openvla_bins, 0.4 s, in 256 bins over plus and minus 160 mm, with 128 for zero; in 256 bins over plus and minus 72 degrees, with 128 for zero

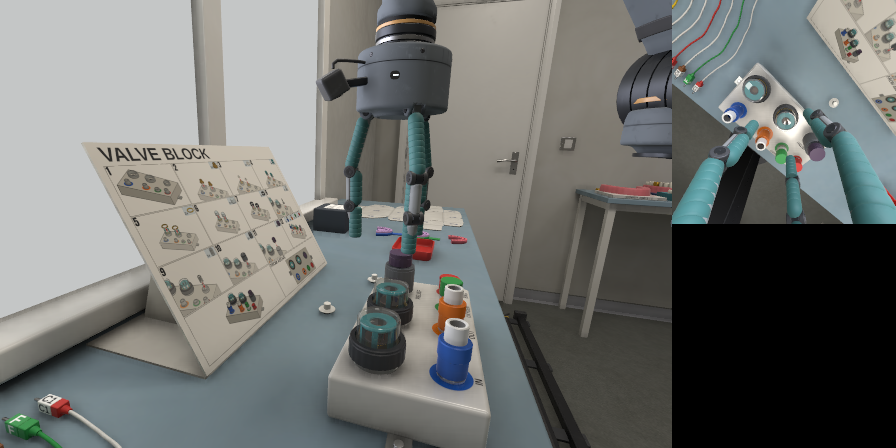R 70 9 406, -2 97 23, -94 -9 32, 80. Camera 269, 3 -97 -22

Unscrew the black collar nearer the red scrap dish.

129 148 137 127 150 133 147
